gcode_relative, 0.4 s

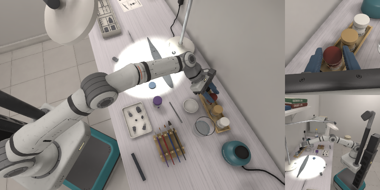R 659 578 67, 79 -13 -60, -18 -98 -1, 41. Camera 515 190 718, -23 36 -91, 90 43 -6

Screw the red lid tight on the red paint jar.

G91 G1 X0.0 Y0.1 Z0.5 A-0.1 B-0.2 C0.0 S53.2
